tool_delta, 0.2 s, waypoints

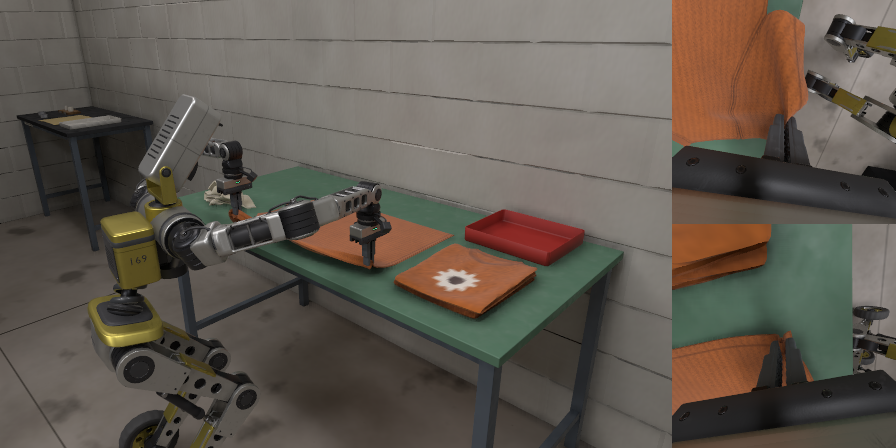R 81 657 1380, 1 100 0, -72 1 -70, 7. L -352 596 1668, 1 100 0, -72 0 -69, 3. Base. Camera 1506, -1 36 93, 100 2 0

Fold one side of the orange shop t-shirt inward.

R501557500499500500501 L501542480499499500498 B500500500
